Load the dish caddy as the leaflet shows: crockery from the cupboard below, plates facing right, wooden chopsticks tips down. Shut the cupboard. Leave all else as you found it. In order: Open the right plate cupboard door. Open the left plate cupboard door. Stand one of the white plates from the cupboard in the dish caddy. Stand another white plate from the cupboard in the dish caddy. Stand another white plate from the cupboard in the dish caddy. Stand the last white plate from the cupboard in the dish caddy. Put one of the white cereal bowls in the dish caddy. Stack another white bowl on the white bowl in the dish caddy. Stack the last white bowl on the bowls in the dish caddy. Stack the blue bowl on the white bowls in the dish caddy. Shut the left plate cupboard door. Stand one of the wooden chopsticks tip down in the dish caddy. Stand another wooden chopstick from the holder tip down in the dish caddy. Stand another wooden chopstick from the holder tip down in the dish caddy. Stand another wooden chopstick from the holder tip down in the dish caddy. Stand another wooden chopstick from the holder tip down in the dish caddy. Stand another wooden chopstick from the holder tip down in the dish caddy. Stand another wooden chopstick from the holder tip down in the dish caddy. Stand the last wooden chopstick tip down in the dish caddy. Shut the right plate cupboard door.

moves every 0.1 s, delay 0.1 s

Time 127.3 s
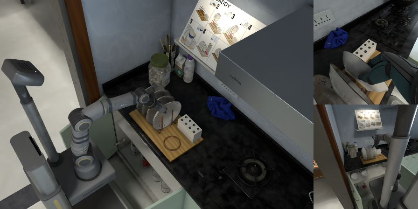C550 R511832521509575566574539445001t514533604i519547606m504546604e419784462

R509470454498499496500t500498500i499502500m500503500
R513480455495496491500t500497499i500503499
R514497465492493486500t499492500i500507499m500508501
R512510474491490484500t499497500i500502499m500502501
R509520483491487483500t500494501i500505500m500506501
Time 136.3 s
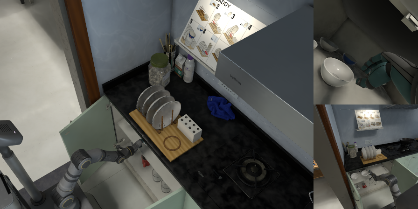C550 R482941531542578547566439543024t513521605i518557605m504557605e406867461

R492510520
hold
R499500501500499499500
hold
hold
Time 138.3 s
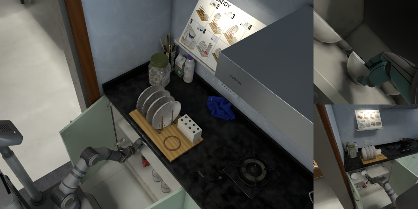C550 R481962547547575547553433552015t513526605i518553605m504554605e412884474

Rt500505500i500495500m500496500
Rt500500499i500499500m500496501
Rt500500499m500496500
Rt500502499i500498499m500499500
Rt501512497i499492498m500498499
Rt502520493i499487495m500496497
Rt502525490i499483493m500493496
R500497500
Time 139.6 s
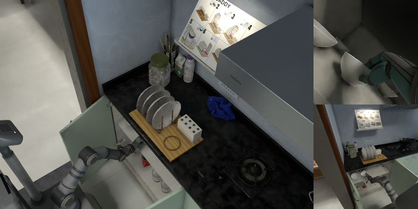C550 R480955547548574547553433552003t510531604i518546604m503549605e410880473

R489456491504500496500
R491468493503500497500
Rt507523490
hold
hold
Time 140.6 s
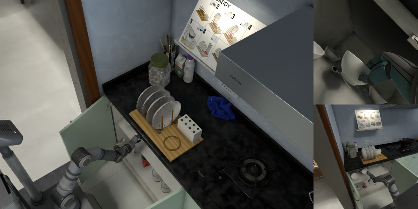C550 R477938536550568553547427550003t512531604i517546604m504548605e405867463

R490474432506489501500
R488475432505489502500
R486476433504489503500
R484475434504490503500
R484473435504490503500
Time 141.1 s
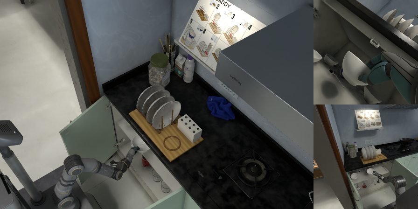C550 R472927508540565565541424551003t512531604i517547604m504547605e400857446

R483470436505491504500
R484465438505492503500
R484461441506493503500
R486456444505493502500
R489451448505494501500
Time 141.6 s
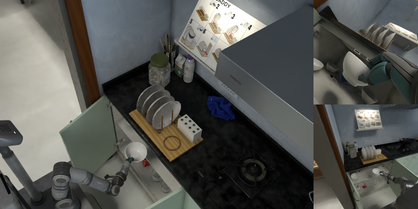C550 R465913483529562573538422550003t512531604i517547604m504547604e389852433

R494445453504495499500
R499441459503496498500i500489496
R506437466501497497500
R512435472499499496500
R518434479497502496500
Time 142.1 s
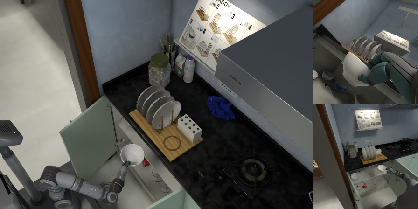C550 R464890465526559577534420550003t513531604i517547605m504547604e377850427

R524434485497504496500
R532436491497507497500
R539440497497509498500
R545446505497512499500
R550452511497513500500
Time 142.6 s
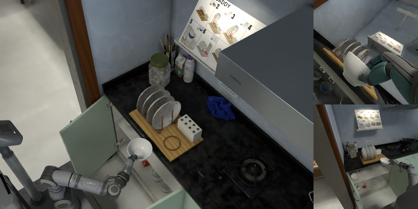C550 R474866460532562572534422552003t513531604i517547605m504547604e377850427

R555460519496514501500
R558469525496515501500
R556480530495514501500
R552489532495512501500
R543498532494510501500
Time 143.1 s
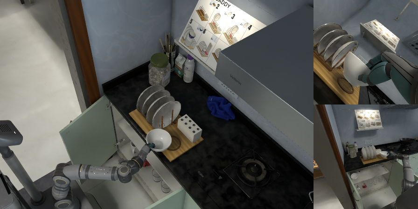C550 R499850468544568558546427551003t513531604i517547605m504547604e390852431

R535504531495508501500
R527507529495506500500
R521509526496504500500
R513507518
hold
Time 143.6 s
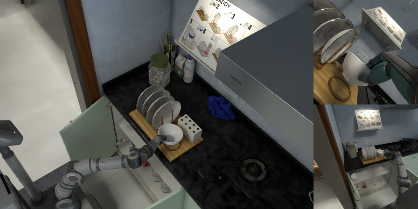C550 R512852480548574548553432552003t513531604i517547605m504547604e402857437

hold
hold
hold
R500499500
R501500500501500499500
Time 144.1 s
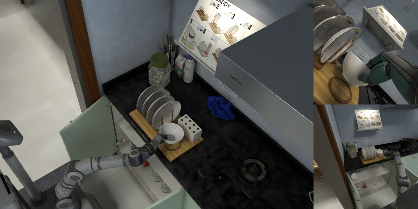C550 R513853481548574547553432552003t513531604i517547605m504547604e404858439

R503508500505500495500
R505518499509500490500
R505527498509500490500
R504531497507501492500
R503528498m499494497
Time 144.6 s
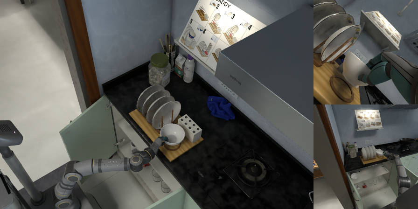C550 R514859482554565553546424546003t513531604i517547605m504547604e402856437

R501522499502500498500
R500513500
R500506500
hold
hold
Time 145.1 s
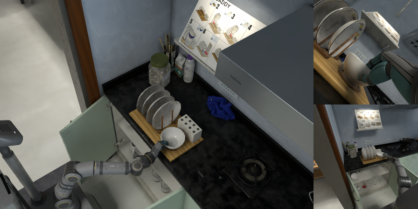C550 R515866481556563555544422544003t513531604i517547605m503547604e401856437

hold
R500499500t502518493i501491497m501496498
Rt501506498i500497499m500499499
R499498500t500499500i499500500m500501500
R499497500t500499500i499501500
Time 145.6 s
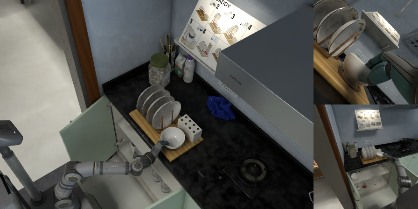C550 R515866481556563555544422544005t513530605i517548605m503547604e401856437

R499496500t500499500i500502500m500502500
R500496499t501499500i500502500m500503500
R499495498t501495500i500506500m500506500
R499495498t500492499i500509500m500508500
Rt500492499i501507500m500507501
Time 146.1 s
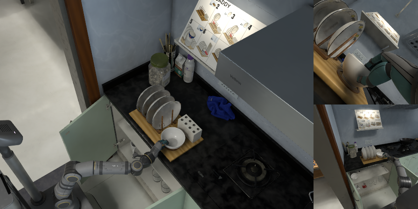C550 R515865481556562555544422544016t513524605i517553605m503552604e401856437

R498495498t500494499
R490481493t500498499
R480468490500499499500t500501500m501501500
R464475496501494499500t500503501
R452496508502490499500
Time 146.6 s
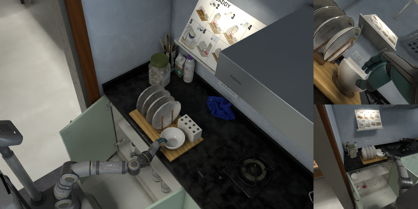C550 R510858479556562555544421544027t513518604i517558605m503558605e398855436

R447520520503487500500
R447534526503486501500t500501500
R450542529503487501500
R452544530503487501500
R454546533503488502500
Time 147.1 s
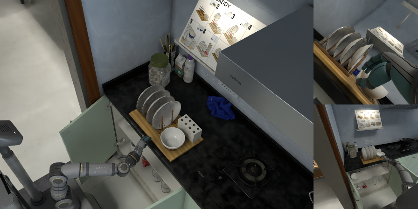C550 R489867487546559567535419547025t513521605i517558605m504558605e385851432

R457547534503489502500
R461549536502491503500
R465549538502492503500
R469550541501494503500
R473550543500495503500
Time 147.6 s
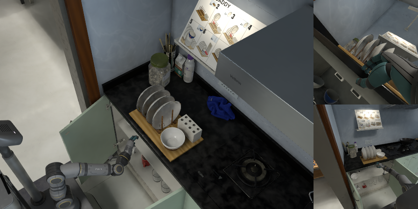C550 R473885501535557574531418549025t513521605i517558605m504558605e381851432

R477550546498496503500
R481549549497497503500
R485546553497498503500
R488543556496499502500
R491541558495500502500
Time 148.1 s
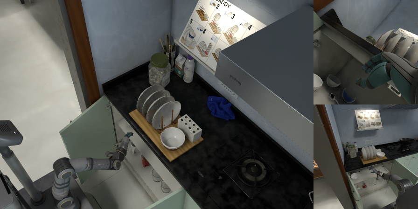C550 R462907523528560575532421552025t513521605i517558605m504558605e389852439

R492540560494501501500
R493539561494502501500
R494538561494503501500
R494537561494504501500
R493537561494504500500
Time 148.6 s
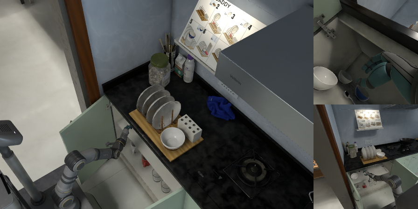C550 R459923545528566569534426558025t513521605i517558605m504558605e400860454

R491538561494504500500
R490538560493504499500
R488539559494504499500
R487537555494504498500
R490526539
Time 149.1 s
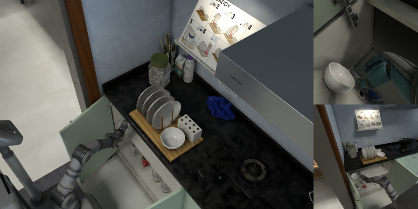C550 R455941573532573560537432563025t513521605i517558605m504558605e403874472

hold
R499502506
hold
hold
hold
R503513505
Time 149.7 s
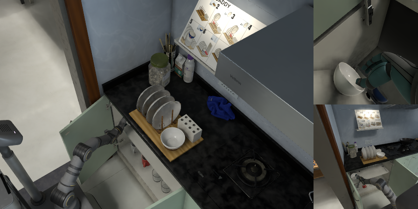C550 R452947580534574558538433564025t513521605i517558605m504558605e401882480

R504527511
R505534512
R505530509500499500500
R504525506
R504522504
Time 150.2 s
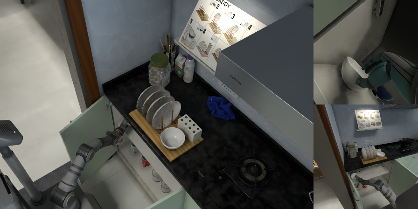C550 R454957584534574558537433564025t513521605i517558605m504558605e403890484

R502515502500500500500
hold
hold
Rt500503500i500498500m500497500
Rt500505500i500496500m500495500
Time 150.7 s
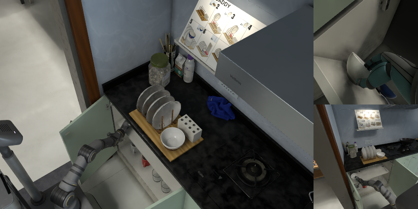C550 R455962585534574558537433564025t513521605i517558605m504558605e404895485

Rt500505500i500496500
Rt500505500i500496500m500495500
Rt500505500i500496500m500495500
Rt500505500i500496500m500495500
Ri500495500m500495500
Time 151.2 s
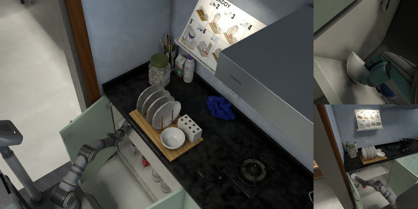C550 R455962585534574558537433564011t513528605i517552605m504551605e404895485

Rt499500500i500495500m500495500
Rt500506498i500498499m500498499
Rt501515495i500493497m500497498
Rt502523491i499489495m500494496
Rt502521492
R500497500i500488495m500493496
R500487500t502518493i500488495m500492496
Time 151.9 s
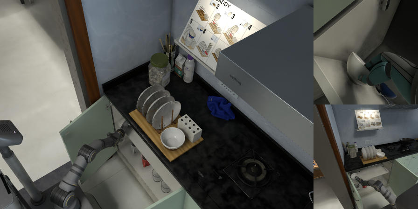C550 R455962585534574558537433564006t513531604i517550605m504549606e404895485

R500475499501500499500
R497463496502500499500
R495457492504500498500t502521491i500486494m501491495
R492454489505500497500
R491456488505500497500
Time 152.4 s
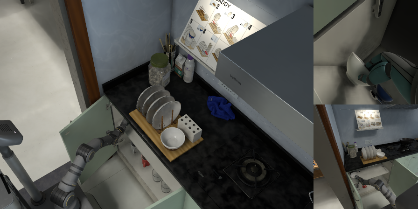C550 R454952584534574558537432564005t513531604i518550605m503549606e403888483

R493468491504500498500i498486494
hold
hold
hold
R504489479503498499500
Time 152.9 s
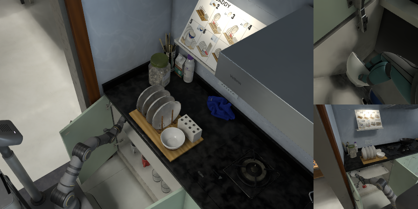C550 R451941581536570562535429560005t513532604i517550605m504549605e400880479

R507480459505495499500
R507472441507492499500
R502471437507490500500
R497472436507489501500e497466459
R494472435506488501500e492469459
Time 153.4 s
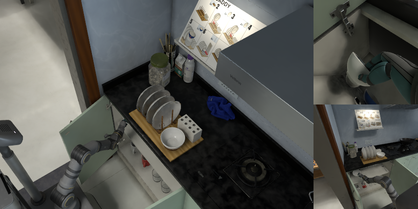C550 R453933566532566568531425558005t513532604i516550605m504549605e402870468

R491473435506488502500
R490474435505488502500
R489474436505488502500
R489474436504488502500
R488473437504489503500
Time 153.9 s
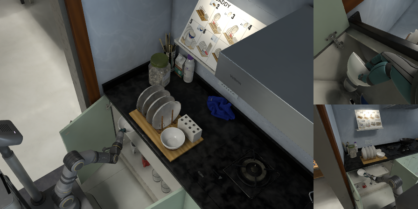C550 R450922539519561577523421557005t514532604i516550605m504549605e398858451

R489471437504489503500
R491468439504490502500t501520492
R494466440504490502500
R498462442503492501500
R502459444503493500500
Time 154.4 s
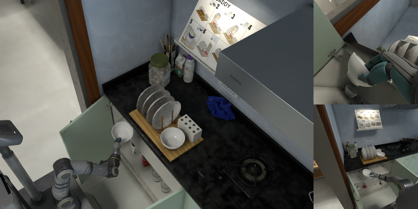C550 R445910513506557582517419556005t514532604i516550605m504549605e388852437

R508456447502495499500
R512455449501497498500
R517454451501499497500t500519492m500491496
R519453452500501497500
R523452454500503497500
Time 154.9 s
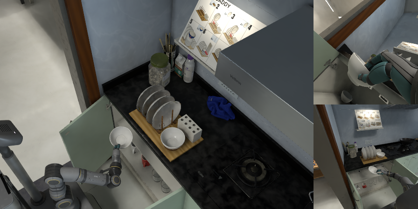C550 R448892491501555583512417555005t514532604i516550605m504549605e379850430

R524451455500505497500
R526450457500507498500
R526450459500509498500
R526449461501510498500
R526449462501510497500t499519492i501485494m501491495
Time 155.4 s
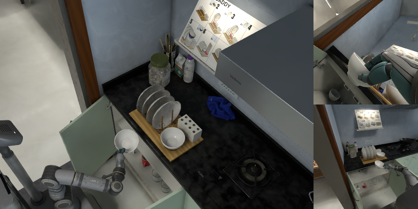C550 R458872473509556582513418555005t514532604i516550605m503548605e378850428

R525448462501510497500
R524448462501510497500
R522447461500511497500
R520451463499510497500i498488495
R514465474499507498500
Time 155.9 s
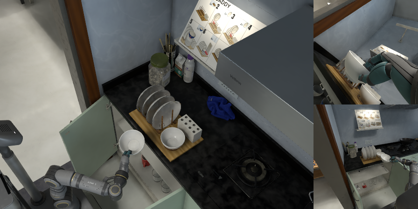C550 R469850456523556580518417553005t512531604i519548605m504550606e382851428

R508482487500504499500
hold
R501498500t503520492m500488494
R500499500
hold
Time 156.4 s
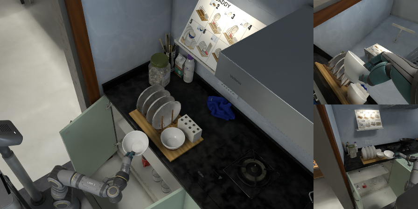C550 R473841450529557577520418553005t511532604i518548605m504550606e386851428

hold
hold
B508499500
B521497500
R503501502501500500500t504520492 B537495500
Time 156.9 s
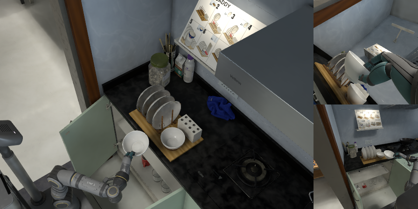C550 R473841450529556577520417553005t511531604i518549605m503550606e387851428

B549494500
B557493500
B560493500
B560493500
B555494500
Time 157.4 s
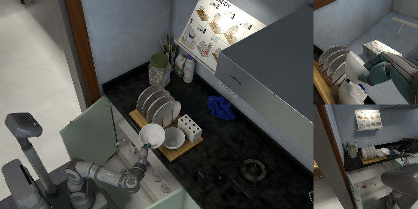C550 R495841463529556577520417553005t513531604i518549605m503549606e408851440

B545494500
B532496500
Ri498487494 B517498500
R498498499
hold
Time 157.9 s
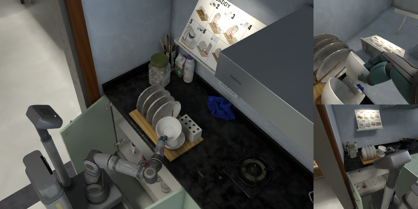C550 R513842473529556577520417553005t513531604i518549605m503549606e426851451

hold
hold
R505489492498501500500
R510481486494502500500t498520492i501485494m501493496
R514483491491499502500
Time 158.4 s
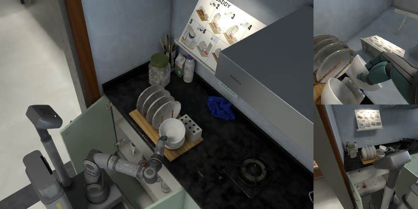C550 R513841472529557577520418553003t517532604i516550605m503545604e426851451

R515493503489496503500t496519492
R514504513490494504500
R512511516491494504500
R509515515492495503500
R508516513493495503500t495519492
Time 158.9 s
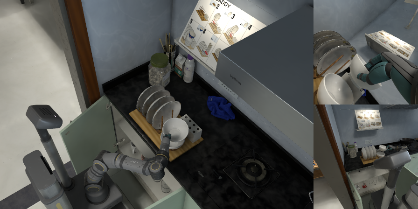C550 R518839473523569569521427565003t517532604i516550605m504546604e439855451

R505512509495497502500
hold
hold
hold
hold
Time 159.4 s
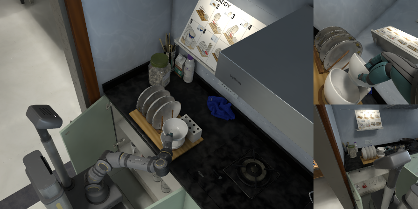C550 R520844476518574565520433571004t514532604i517550605m504548605e442856452

hold
hold
hold
Rt499518492m500489494
hold
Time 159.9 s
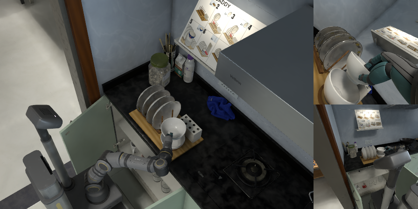C550 R520844476518574565520433571004t512532604i517549605m505549606e442856452

hold
R501509501497500502500
R502519501494500505500t503519492i500488494
R502528501
R502530500497500503500
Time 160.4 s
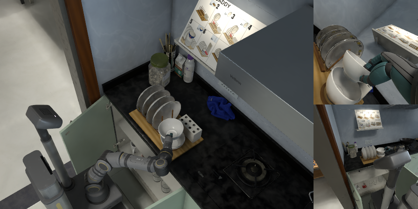C550 R520846476517576562521436573004t509531604i517547604m505550606e442856452

R500527500t506519493i500489496m499487493
R500522500
R500513500
Rt503515495i499491496m499490495
Rt500505499i499496499m500497499
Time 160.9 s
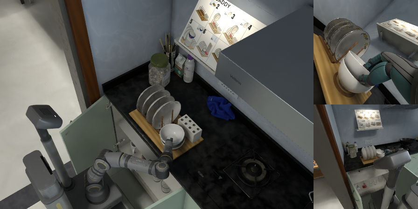C550 R521857476515579560523438575005t512531604i519548605m505549606e439855453

R500500500500500500500t498500499i500500499m500501500
Rt498499499i500501499m501502500
Rt499499499i500501499m501503499
Rt499499500i500502500m501503500
Rt501492501i500508501m499507500
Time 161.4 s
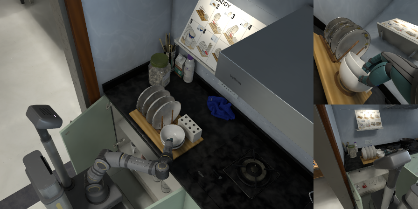C550 R521857476515579560523438575008t511529604i518549604m505551606e439855453

Rt501492501
Rt502493500
Ri499503500m499502500
hold
hold
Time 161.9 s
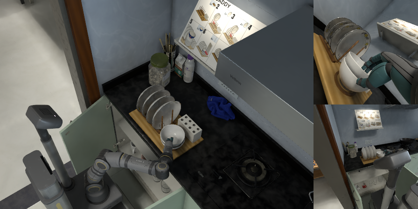C550 R521857476515579560523438575024t512521604i518558605m504558606e439855453

hold
R500498500
R500497500
R500496500
R500496499
R500496499
R500496498
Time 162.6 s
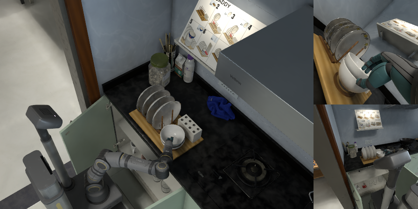C550 R520856476515579560523438575025t512521604i517558605m504558606e439855453

hold
R499495497
R497480490
R494464483
R494467484
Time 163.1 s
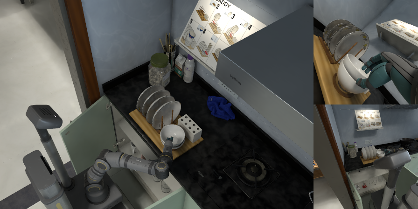C550 R520854475515579560523438575025t512521604i517558605m504558606e440855453

R496481491
R499494497
hold
hold
hold
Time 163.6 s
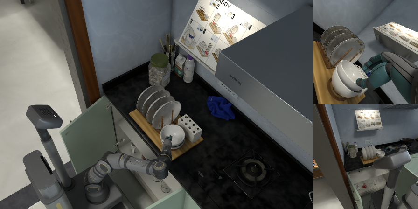C550 R518845471515579560523438575025t512521604i517558605m504559606e443857450

R484501516497496502500
R467503532494491505500
R452506545493487507500
R448510546492485508500
R448515545492484508500
